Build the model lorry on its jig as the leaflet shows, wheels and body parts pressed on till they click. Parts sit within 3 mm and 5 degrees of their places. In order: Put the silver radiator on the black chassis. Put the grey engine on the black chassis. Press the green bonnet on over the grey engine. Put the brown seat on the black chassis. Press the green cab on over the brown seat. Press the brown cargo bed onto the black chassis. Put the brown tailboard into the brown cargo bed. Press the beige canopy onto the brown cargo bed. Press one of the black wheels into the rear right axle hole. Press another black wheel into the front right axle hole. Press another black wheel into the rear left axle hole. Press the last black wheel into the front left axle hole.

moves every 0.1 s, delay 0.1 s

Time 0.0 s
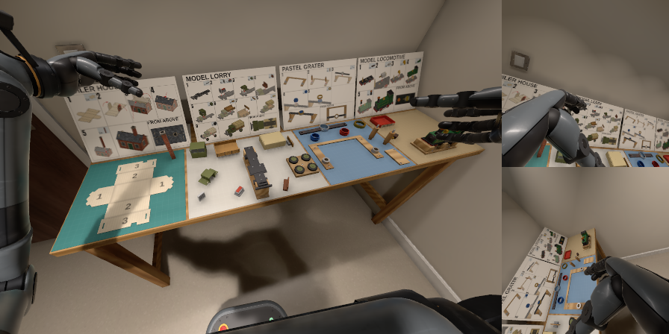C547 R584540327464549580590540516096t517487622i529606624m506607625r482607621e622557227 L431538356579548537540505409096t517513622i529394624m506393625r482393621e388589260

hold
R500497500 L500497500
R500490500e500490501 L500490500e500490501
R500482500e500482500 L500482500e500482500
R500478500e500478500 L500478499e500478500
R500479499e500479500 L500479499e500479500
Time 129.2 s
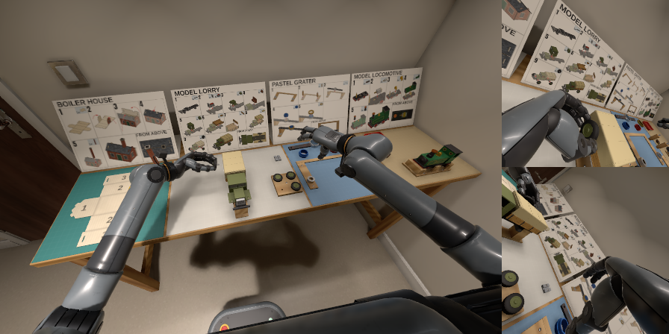C547 R555608380493585553434456562086t517496624i528598625m506598624r487541566e612585260 L459620365595529509516476404032t517479623i526430625m506431624r486458557e410612249

L499540500494492486500
R499500500 L507529501496494489500
L515517502497496494500
R500500500 L513508502
hold
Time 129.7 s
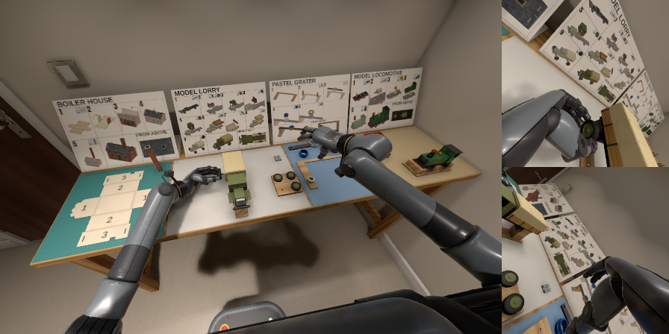C547 R555609380493585553434457562086t517496624i528598625m506598624r487541566e612586260 L463635366598511518521464409032t517479623i526430625m506431624r486458557e419617245

L500499500500500500500
hold
L500500499
L503501498500499498500
L506501498501499497500
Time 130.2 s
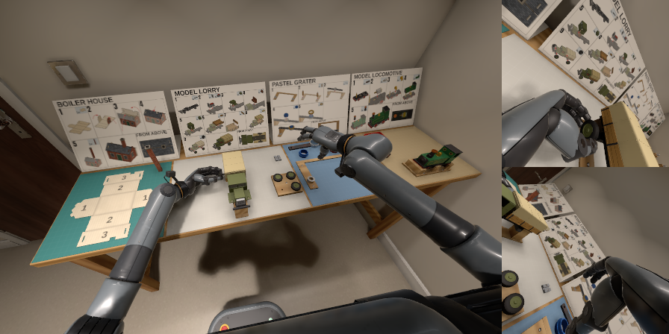C547 R555609380493585553434456562086t517496624i528598625m506598624r487541566e612585260 L463636366598511518521464409032t517479623i526430625m506431624r486458557e420617245

L506501499
L504501500
L503500501
L504499501
L504500501
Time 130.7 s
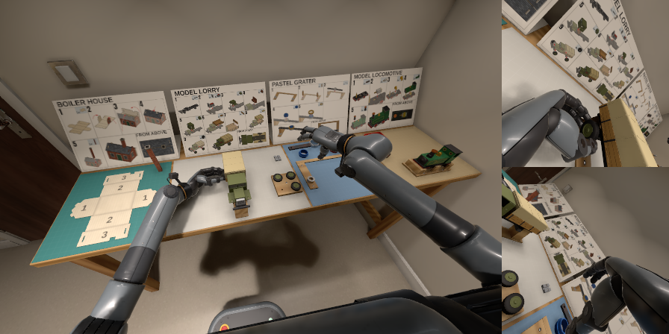C547 R555609380493585553434456562086t517496624i528598625m506598624r487541566e612585260 L466636366598508519521465409032t517479623i526430625m506431624r486458557e422618244

L504500501i499514496m500511497
L505500501
L506500501
L504500501
hold
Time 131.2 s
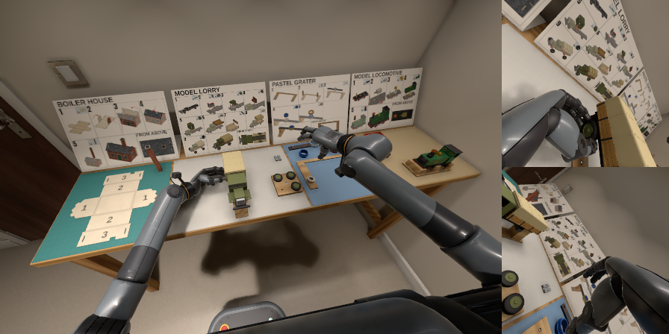C547 R555609380493585553434456562086t517496624i528598625m506598624r487541566e612585260 L468636367598508519521465409032t517479623i526430624m506431624r486458557e423618245

hold
L504500501t503473492i499514496
L508500502
R501500500 L511500502
L513500502
